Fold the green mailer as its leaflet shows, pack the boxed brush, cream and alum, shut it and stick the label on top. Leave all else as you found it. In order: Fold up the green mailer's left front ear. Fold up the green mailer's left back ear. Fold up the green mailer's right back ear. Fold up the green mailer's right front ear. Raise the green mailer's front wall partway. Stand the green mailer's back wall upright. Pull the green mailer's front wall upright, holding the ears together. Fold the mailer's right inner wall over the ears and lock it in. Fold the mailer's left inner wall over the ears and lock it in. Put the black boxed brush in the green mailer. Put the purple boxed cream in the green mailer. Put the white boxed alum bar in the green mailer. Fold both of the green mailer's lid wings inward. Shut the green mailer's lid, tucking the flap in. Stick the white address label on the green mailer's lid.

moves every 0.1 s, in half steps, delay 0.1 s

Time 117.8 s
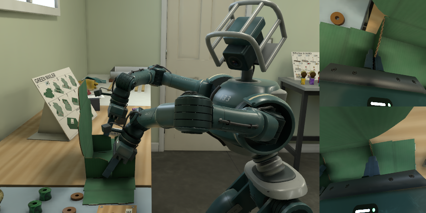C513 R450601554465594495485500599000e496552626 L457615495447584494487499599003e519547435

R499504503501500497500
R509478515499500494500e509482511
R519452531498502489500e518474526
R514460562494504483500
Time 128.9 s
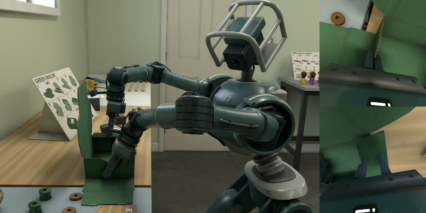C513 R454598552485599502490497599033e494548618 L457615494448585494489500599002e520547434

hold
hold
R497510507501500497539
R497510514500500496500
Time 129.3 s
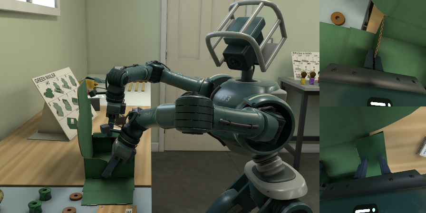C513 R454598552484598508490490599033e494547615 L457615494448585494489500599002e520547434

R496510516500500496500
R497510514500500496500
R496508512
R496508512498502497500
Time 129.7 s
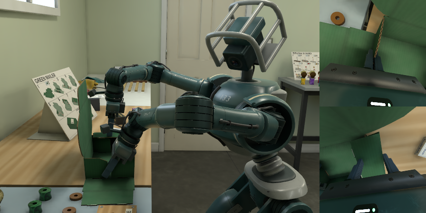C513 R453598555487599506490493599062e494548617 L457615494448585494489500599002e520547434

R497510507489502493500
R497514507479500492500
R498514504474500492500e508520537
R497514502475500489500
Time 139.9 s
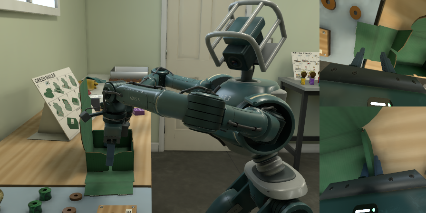C513 R447615567454589495490500599009e502556637 L463599482491599508489491599045e525545429

R498518501 L501578467500500493500e501528490
R500520496 L501552486e498518497
L498518497e499508498
hold
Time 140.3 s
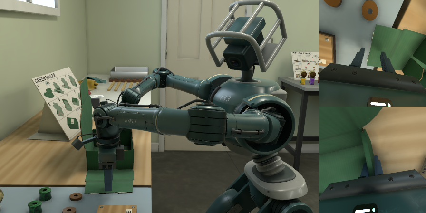C513 R447615569454589496490499599009e503557639 L464612473499600509489491599045e526551426

hold
L495510508
L494518513499500498500
L496522509
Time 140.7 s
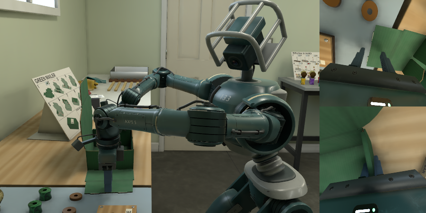C513 R447615569454589496490499599009e502556639 L464613474498600509489491599045e526551426

L498522504
L498514501
L498506501
hold
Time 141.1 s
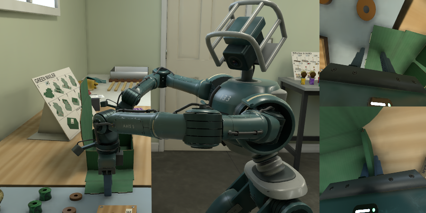C513 R447615569454589496490499599009e502556639 L463617475499600508489492599045e524553427

hold
L498504508
L497508518
L496510524
L496512524
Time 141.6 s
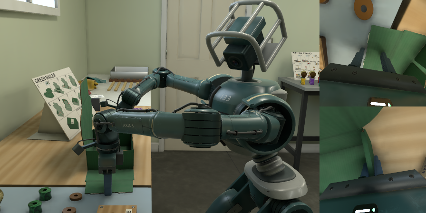C513 R447615569454589496490499599009e502556639 L463617477499600507489493599047e523553428

L497512518
L498508515
L497492518
L496476521
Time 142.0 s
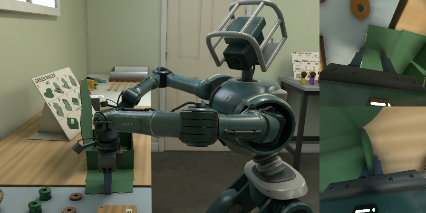C513 R447615569454589496490499599009e502557639 L463617478499600506488494599048e522552430

L497462525505502501507
L495458531
L494462536
L493470544e491482517
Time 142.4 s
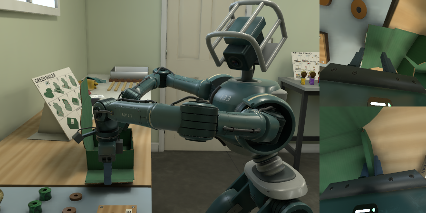C513 R447615570454589496490499599009e503557639 L463609480499600505489495599049e522550431

L494480548e490486518
L495486545e490494515
L499486505513502502500e511502487
L503486458514500501500e534508459
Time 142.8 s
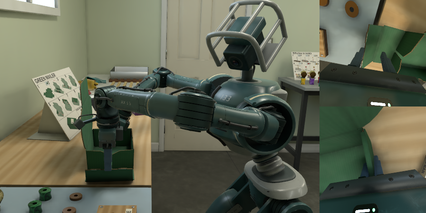C513 R447615570454589496490499599009e503557639 L462602486499600506489494599047e520545435

L508490416512500500500e547510446
L509502406
L508528420
L504548441
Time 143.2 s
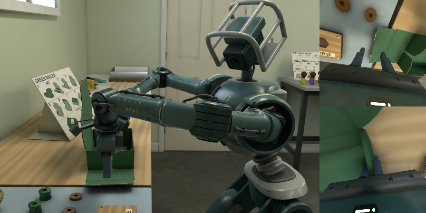C513 R447615569454589496490499599009e503556639 L464603467499599513489487599046e530549423

L502564468
L501570490497500499500
L499546498
hold
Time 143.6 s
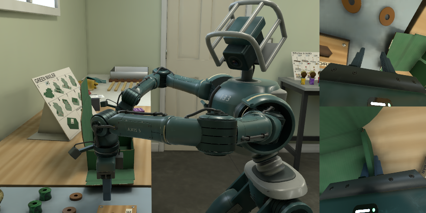C513 R447615569454589496489499599009e503556639 L465615463499599512489488599046e531554421

L498502501
hold
L498502501500500500521
L498504501495498499500
L500508500490498499500
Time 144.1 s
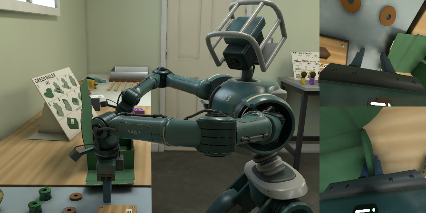C513 R447615569454589496489499599009e503556639 L465615463499599512489488599048e531555421

hold
L500502507
L498492515509500499500e501492502
L497480525517500501500
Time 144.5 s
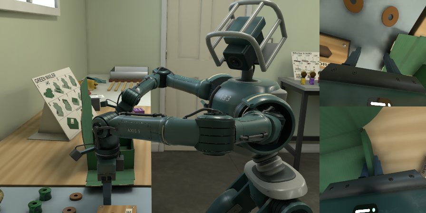C513 R447615569454589496489499599009e503556639 L465616463499600507488493599065e530554422

L495474538515500502500
L494472548510502501500
L492470556506502499500
L491466555504500500500
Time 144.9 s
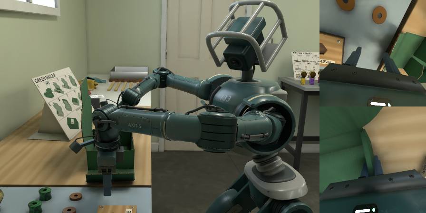C513 R447615569454589496489499599009e503557639 L464609469497599517489483598066e530552422

L491458552508500502500
L491460555513500502500
L491466559520500502500
L490474562527500502500e492500507
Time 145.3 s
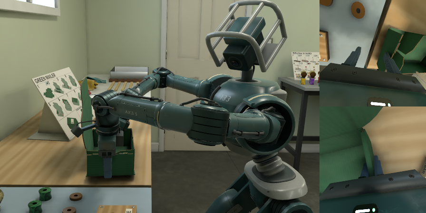C513 R447615569454589496489499599009e503557639 L463601481497597523489477597066e526550426

L490486562533500504500
L490496564535500504500
L490506564534500503500
L490512564530500503500
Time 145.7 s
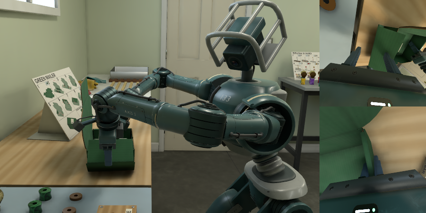C513 R447615569454589496489499599009e503557639 L461597495494589545490455588066e525552427

L490514562518500503500
L492514556507500500500e481506519
L495510534e486496515
hold
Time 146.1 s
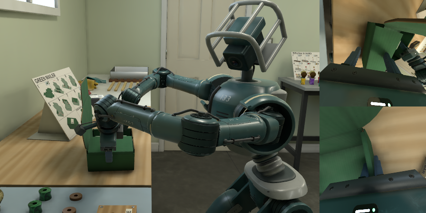C513 R447615569454589496489499599009e503557639 L460599508493581558491441581067e522557429

L497504499500500500500
hold
L499504503499500498493
L498508520495500499500
